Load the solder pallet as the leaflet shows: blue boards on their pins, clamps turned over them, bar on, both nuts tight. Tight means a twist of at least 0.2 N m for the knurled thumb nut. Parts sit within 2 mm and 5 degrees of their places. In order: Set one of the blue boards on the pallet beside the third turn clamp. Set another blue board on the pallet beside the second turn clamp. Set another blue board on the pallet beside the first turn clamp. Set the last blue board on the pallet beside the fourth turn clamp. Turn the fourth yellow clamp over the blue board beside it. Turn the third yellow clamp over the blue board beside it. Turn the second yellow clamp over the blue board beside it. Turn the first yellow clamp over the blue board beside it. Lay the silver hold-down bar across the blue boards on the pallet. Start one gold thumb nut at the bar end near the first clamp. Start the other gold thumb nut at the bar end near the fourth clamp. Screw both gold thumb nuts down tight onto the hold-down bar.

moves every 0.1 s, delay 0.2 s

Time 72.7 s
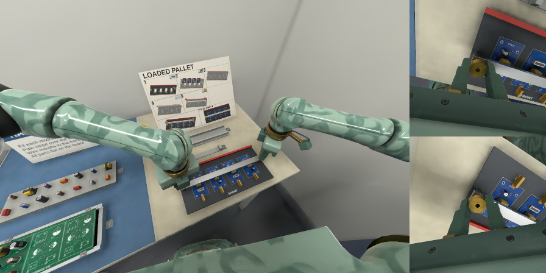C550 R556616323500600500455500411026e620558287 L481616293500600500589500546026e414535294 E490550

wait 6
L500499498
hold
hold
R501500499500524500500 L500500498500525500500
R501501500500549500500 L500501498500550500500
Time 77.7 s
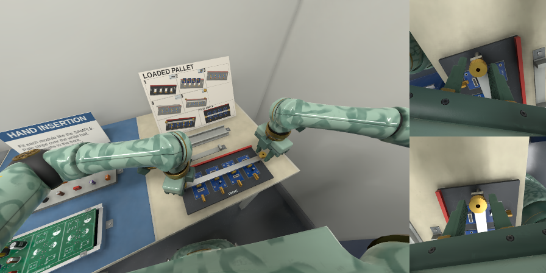C550 R556617323501600500546500411036e620549290 L481617293500600501516499599037e410570285 E490550

R500500500500485500500 L500500500500484500500
R500500500499461500500 L501499499500460500500
R500500500500445500500 L501499499500444500500
R500499499500440500500 L500499499500440499500e498488504
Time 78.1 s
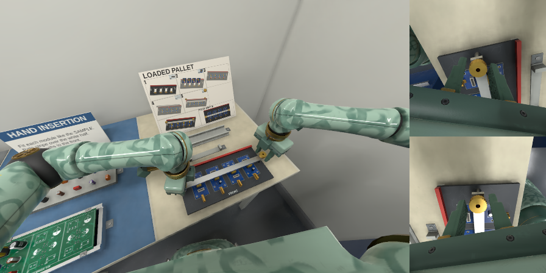C550 R556617323500600500553500415036e620549290 L481617293500600501508499600037e410569285 E490550

R500499499500440500500 L499499500500440499500
R500499500500440500500 L499499500500440500500
R500500500500440499500 L500500500500440500500
R500500500500440499500 L500500500500440500500e501488504
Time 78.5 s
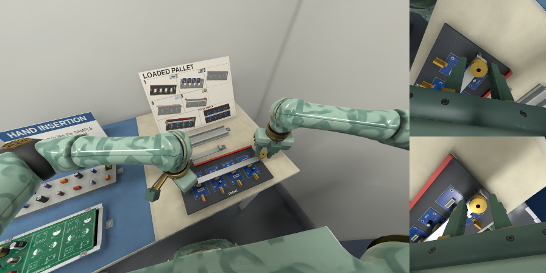C550 R556617323500600500600500494036e620551289 L481617293500600500423500563037e410564288 E490550

R500500499500439499500 L500499499500440500500
R500499499500440500500 L500499499500440500500
R500499499500440500500 L500499500500440500500
R500500500500440499500 L500499500500440500500e501489503
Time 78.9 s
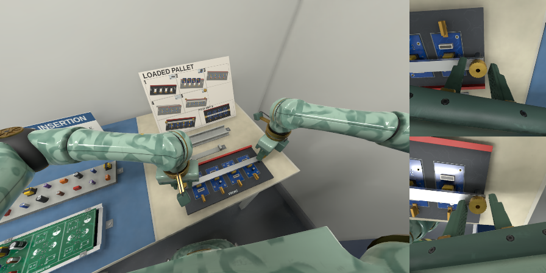C550 R556617323500600500567500574036e620552289 L481617292500600500402500480037e410557290 E490550

R500500500500439499500 L500499500500440500500
R500500500500440500500 L500500500500440500500
R500499499500440500500 L500500500500440500500
R500499499500440500500 L500499499500439500500e501489502
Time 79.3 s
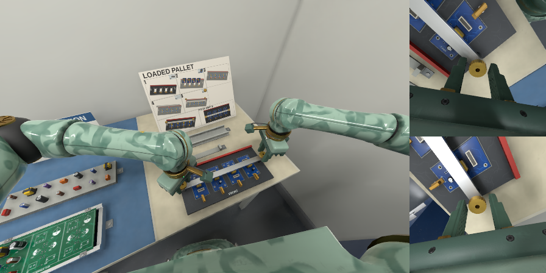C550 R556617323500600500495500600036e620554288 L481617293500600500444500417037e410552291 E490550

R500500500500440500500 L500499500500439500500
R500500500500440500500 L499500500500440500500
R500500500500439499500 L500499500501440499500
R500499500501439499500 L500499499501440499500
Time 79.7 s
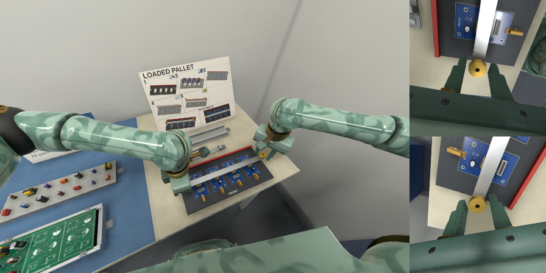C550 R557617323500600499414500550036e620556288 L481617293500600500540500409037e411546292 E490550

R500499499500440500500 L500499499500440499500e502490501
R501499499500440500500 L500499500500440500500
R500500500500440500500 L500500500500440500500
R500500500500440500500 L500500500500440499500
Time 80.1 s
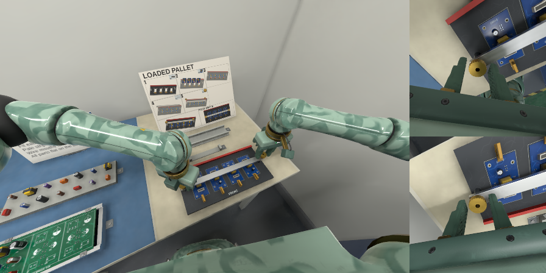C550 R557617323500600500407500464036e620558288 L481617293500600500596500473037e412541293 E490550

R500500500500456500500 L499499500500455499500
R500499499500479500500 L499499499500479500500
hold
hold
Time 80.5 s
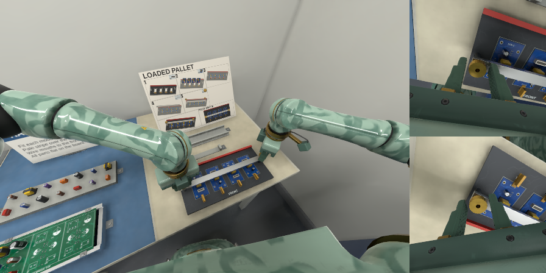C550 R556617323500600500451500413036e620559287 L481617293500600500591500542037e414536294 E490550

R500500500500501500484 L500500500500501500484
L500500499
R500500500500500500500 L500500498
hold
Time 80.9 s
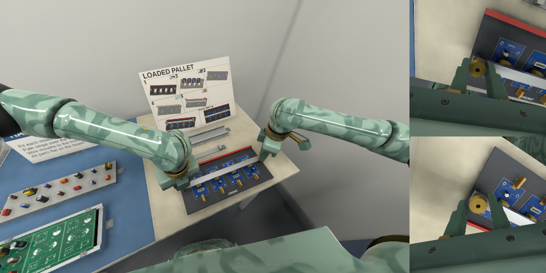C550 R557617323500600500455500411034e620559287 L481617293500600500589500546026e414535294 E490550

R500500500500504500500 L501500498500504500500
R500500500500525500492 L501500498500525500490e496509499
R500500500501547500500 L501500498499547500500
R500500500501558500500 L500500498499558500500
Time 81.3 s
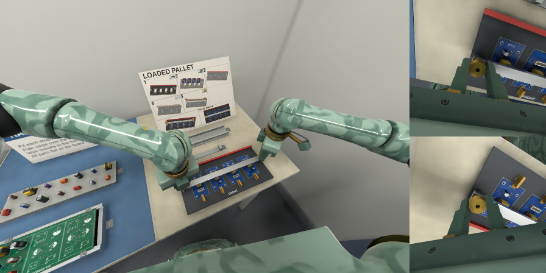C550 R556617323500600500450500414025e620559287 L481617293500600501592500540026e414535294 E490550

R500500500500561500500 L500500498499561500500
R500500500500561500500 L500500498499561501500
R500500500501560500500 L500500498499561501500e496516498
R500500500501560500500 L500500498500561501500
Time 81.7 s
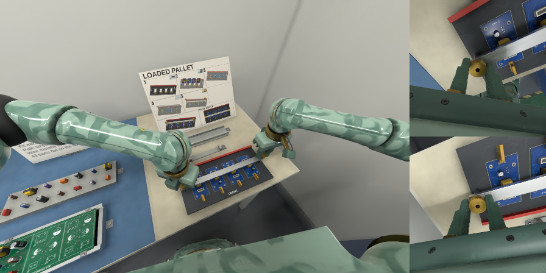C550 R556617323500600499402500481025e620558287 L481617293501600500591500458026e412540293 E490550

R500500500500560500500 L500500498500561501500
R500500500500560501500 L500500498500561501500
R500500500501560500500e501493502 L499500499500561501500
R500500500501560500500 L499500499500561501500
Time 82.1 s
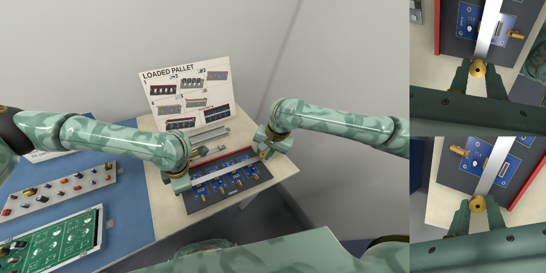C550 R556617323500600499423500564025e620556288 L481617293500600500525500403026e411546292 E490550

R500500500500561500500 L499500499500561501500
R500500500500560501500 L499500499500561501500e499514497
R500500500501560501500 L499500499500561501500
R500500500500560500500 L500500499500561500500
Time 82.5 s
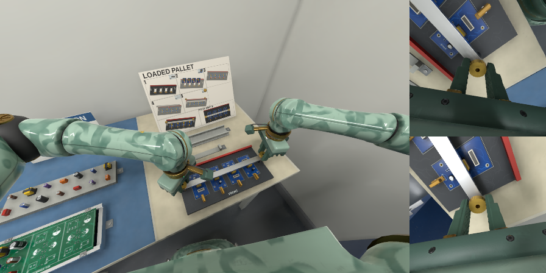C550 R556617323500600500501500600025e620554289 L481617293500600500441500420026e410551291 E490550

R500500500500561500500 L500500499500561501500e499515496
R500500500501561500500 L500500499500560501500
R500500500501560500500 L500500500499560501500
R500500500500560501500 L500500500499560501500
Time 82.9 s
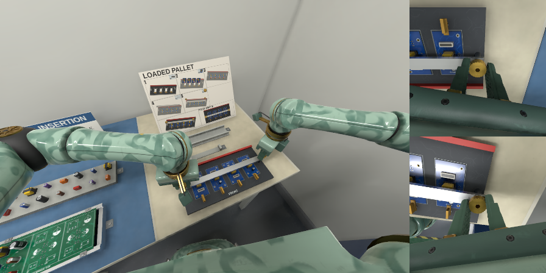C550 R557617323500600500579500562025e620552289 L481617293500600500400500496026e410557290 E490550

R500500500500560501500 L500500500500560500500
R500500499500560500500 L500500500500560500500e500517494
R500500499500560500500 L500500500500560500500
R500500499501560500500 L500500499500561500500
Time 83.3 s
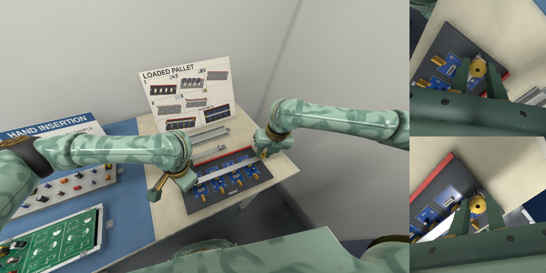C550 R557617323500600500598500478025e620551289 L481617293500600500434500575026e410562288 E490550

R500500499501556500500 L501500499500556500500
R500500499500536501500 L501500499500535500500
R499500499500514501500 L501500499500513500500
hold
